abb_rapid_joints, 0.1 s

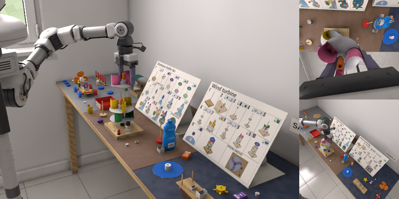R joints -32 113 78 99 64 95 -64, 678 -192 283, 0 -4 -100, -12 -99 4, 68. Torso joints 595. Base. Camera -276 -1149 698, 71 61 -35, 65 -76 0
MoveAbsJ [-31.9,113.4,77.8,99.2,63.8,95.3,-64.5], vmax, fine, tool0;
g_MoveTo 68.1;
Set_torso [594.7];
Set_base [0.0,0.0,0.0];

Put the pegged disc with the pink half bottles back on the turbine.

MoveAbsJ [-34.4,114.4,77.2,96.1,63.1,96.9,-64.6], vmax, fine, tool0;
g_MoveTo 65.7;
Set_base [0.1,-0.3,0.0];
